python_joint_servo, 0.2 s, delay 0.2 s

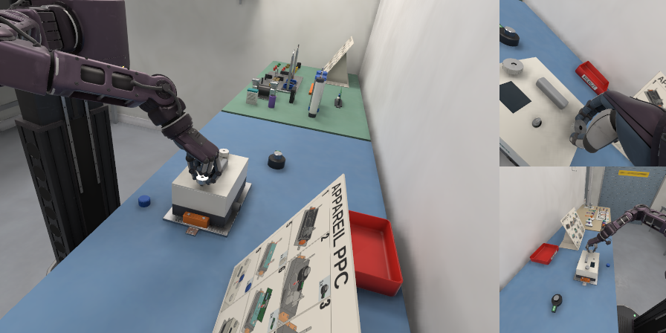R joints 99 52 -113 114 54 -51 63, 517 -150 980, 0 0 -100, 97 25 0, 18, tips 13 23 104, 20 53 105, 6 55 106, -8 34 50, -18 34 44. Torso joints 705. Base. Camera 817 -650 1358, -31 81 -50, 90 42 11
arm.servo_j([1.724, 0.908, -1.977, 1.987, 0.950, -0.886, 1.097])
arm.gripper.move(0.018)
arm.move_thumb(0.013, 0.023, 0.104)
arm.move_index(0.020, 0.053, 0.105)
arm.move_middle(0.006, 0.055, 0.106)
arm.move_ring(-0.008, 0.034, 0.050)
arm.move_little(-0.018, 0.034, 0.044)
torso.move(0.705)
base.move(0.000, 0.000, 0.000)

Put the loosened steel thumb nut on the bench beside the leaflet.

arm.servo_j([1.734, 0.910, -1.973, 1.991, 0.964, -0.893, 1.090])
arm.gripper.move(0.004)
arm.move_thumb(0.013, 0.034, 0.101)
arm.move_index(0.019, 0.048, 0.104)
arm.move_middle(0.005, 0.048, 0.103)
arm.move_ring(-0.009, 0.035, 0.048)
arm.move_little(-0.018, 0.035, 0.044)
